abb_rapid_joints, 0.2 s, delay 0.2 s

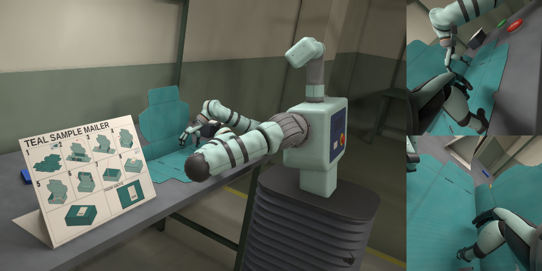R joints 60 19 -27 81 77 -91 11, 587 -6 821, -1 1 -100, 51 86 0, 60, tips 13 3 105, 18 76 106, 4 75 105. L joints 50 58 -57 137 46 -76 76, 420 89 818, 15 -10 -98, -80 57 -18, 30, tips 13 -10 91, 13 -68 92, 5 -37 62. Torso joints 179. Base. Camera -280 1414 1441, 47 -82 -32, -84 -53 14
T_ROB_R: MoveAbsJ [59.9,18.5,-27.4,80.6,77.4,-90.9,11.5], vmax, fine, tool0;
T_ROB_R: g_MoveTo 59.5;
T_ROB_R: Set_thumb [12.7,3.3,104.6];
T_ROB_R: Set_index [17.7,75.5,105.5];
T_ROB_R: Set_middle [3.9,75.3,105.3];
T_ROB_L: MoveAbsJ [49.5,58.0,-57.1,137.4,45.6,-76.2,76.1], vmax, fine, tool0;
T_ROB_L: g_MoveTo 29.7;
T_ROB_L: Set_thumb [13.1,-10.1,90.8];
T_ROB_L: Set_index [13.3,-68.0,91.8];
T_ROB_L: Set_middle [5.1,-36.9,62.4];
Set_torso [178.7];
Set_base [0.0,0.0,0.0];

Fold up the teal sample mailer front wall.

T_ROB_R: MoveAbsJ [58.4,16.5,-28.4,76.8,73.7,-85.5,6.3], vmax, fine, tool0;
T_ROB_R: Set_thumb [12.8,3.2,104.5];
T_ROB_R: Set_index [17.7,75.0,105.4];
T_ROB_R: Set_middle [3.9,75.5,105.3];
T_ROB_L: MoveAbsJ [49.5,58.1,-57.1,137.4,45.6,-76.0,76.0], vmax, fine, tool0;
T_ROB_L: g_MoveTo 29.8;
T_ROB_L: Set_thumb [13.0,-9.6,90.8];
T_ROB_L: Set_index [13.3,-68.2,91.8];
T_ROB_L: Set_middle [5.1,-36.9,62.6];
Set_base [-0.2,-0.1,0.0];
